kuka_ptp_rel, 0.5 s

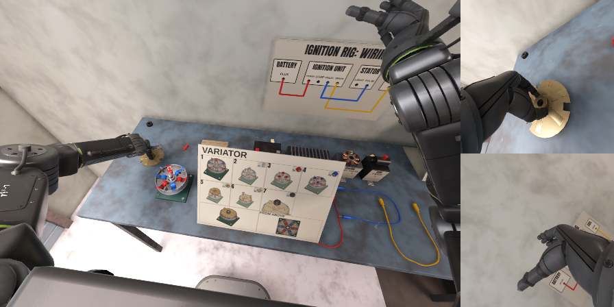R joints 49 41 -24 135 5 -74 140, 541 -181 587, 77 61 17, 61 -79 4, 81, tips 13 -10 103, 18 89 104, 3 90 105, -11 90 102, -24 88 86. L joints 67 50 -108 63 42 -33 82, 592 429 18, 0 0 -100, -88 -47 0, 13, tips 13 -21 104, 12 -57 105, 6 -37 59, -8 -34 53, -17 -33 48. Torso joints 860. Base. Camera 130 10 674, 62 7 -78, 12 -99 0

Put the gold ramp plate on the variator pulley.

R: PTP_REL {A1 0.14, A2 -0.01, A3 0.02, A4 -0.02, A5 0.11, A6 -0.08, A7 -0.05}
L: PTP_REL {A1 13.13, A2 16.81, A3 -1.48, A4 29.02, A5 -2.50, A6 -3.37, A7 -13.72}
L: GRIP(0.0)
L: SET_middle({middle_x 0.1, middle_y -0.1, middle_z -2.7})
L: SET_ring({ring_x 0.2, ring_y 0.2, ring_z -3.1})
L: SET_little({little_x -0.6, little_y 0.6, little_z -3.0})
